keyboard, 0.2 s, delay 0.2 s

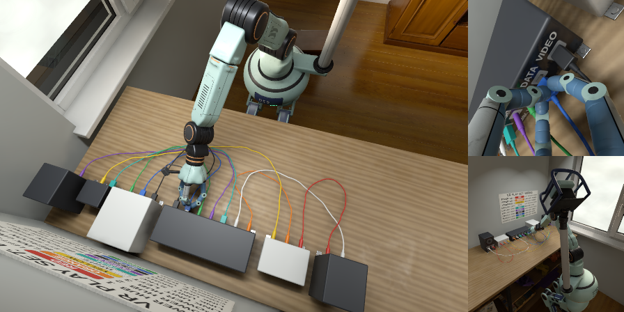R -204 821 195, -21 62 -76, 18 78 59, 4, tips 0 -2 139, 14 2 144, -14 2 144. Base. Camera 1649, -5 91 41, 100 6 0

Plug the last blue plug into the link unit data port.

> r1 s1 z12
